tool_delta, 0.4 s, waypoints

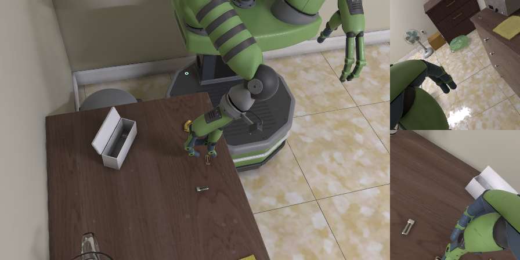R 70 818 573, 1 100 0, -99 1 -14, 14, tips 17 21 147, 15 66 144, 5 34 83. L 368 619 728, 0 100 0, -25 0 97, 118, tips 15 27 141, 23 -110 144, 6 -110 144. Camera 866, 4 78 62, 100 -5 0

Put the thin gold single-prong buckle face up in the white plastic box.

R482474505500499499499t499493498i500500500m501501501 L500500500500500500500
